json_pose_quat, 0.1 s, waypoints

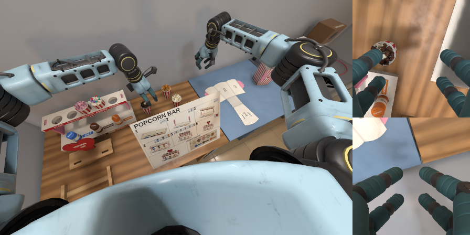R 648 -291 239, 26 -1 -97, 11 99 2, 17, tips 19 -17 131, 19 17 131, -19 17 131, -19 -17 131. L 503 38 225, 7 -16 -98, -91 -41 0, 64, tips 19 40 131, 19 -40 131, -19 -40 131, -19 40 131. Base. Head -13 62. Camera 118 -15 682, 46 -11 -88, -22 -97 0
{"right": {"position": [0.648, -0.291, 0.239], "rotation": [0.131, 0.056, 0.990, 0.004], "gripper": 0.017, "thumb": [0.019, -0.017, 0.131], "index": [0.019, 0.017, 0.131], "middle": [-0.019, 0.017, 0.131], "ring": [-0.019, -0.017, 0.131]}, "left": {"position": [0.503, 0.038, 0.225], "rotation": [0.047, 0.836, -0.541, 0.073], "gripper": 0.064, "thumb": [0.019, 0.040, 0.131], "index": [0.019, -0.040, 0.131], "middle": [-0.019, -0.040, 0.131], "ring": [-0.019, 0.040, 0.131]}, "base": [0.000, 0.000, 0.000], "head": [-0.224, 1.075]}

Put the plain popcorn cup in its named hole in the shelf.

{"right": {"position": [0.646, -0.287, 0.241], "thumb": [0.019, -0.017, 0.132]}, "left": {"position": [0.501, 0.042, 0.225], "rotation": [0.047, 0.832, -0.548, 0.073], "ring": [-0.019, 0.041, 0.131]}, "base": [0.018, -0.012, -0.056]}
